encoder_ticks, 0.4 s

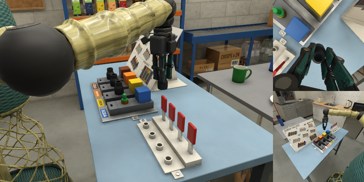R joints 97 58 90 106 -85 -94 -69, 725 -314 129, 2 0 -100, 89 46 1, 25. Torso joints 591. Base. Camera 445 -998 405, 23 88 -42, 96 -27 -4
3152,2708,3074,3250,1076,975,1259,25,591,0,0,2048

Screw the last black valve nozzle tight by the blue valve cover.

3168,2755,3110,3341,1109,930,774,0,592,0,0,2048
